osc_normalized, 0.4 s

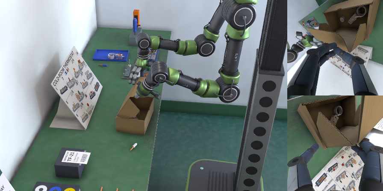R 558 35 965, 17 62 -76, 20 74 65, 86, tips 0 -52 146, 12 52 147, -12 50 146. L 496 236 1049, 35 -70 -63, 46 71 -53, 0, tips 0 4 144, 12 -4 146, -12 -4 146. Base. Camera 170 1815 2068, 16 -82 -54, -98 -19 0

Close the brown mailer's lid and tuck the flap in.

[-0.002, -0.003, 0.001, 0.000, 0.000, 0.000, -0.34, 0.000, 0.000, 0.000, 0.000, -0.007, -0.002, 0.000, 0.000, 0.000, -0.016, -0.439, -0.074, 0.156, -0.027, -0.052, 0.99, 0.000, 0.000, 0.000, 0.000, 0.000, 0.000, 0.000, 0.006, 0.002, 0.000, 0.000, 0.000]
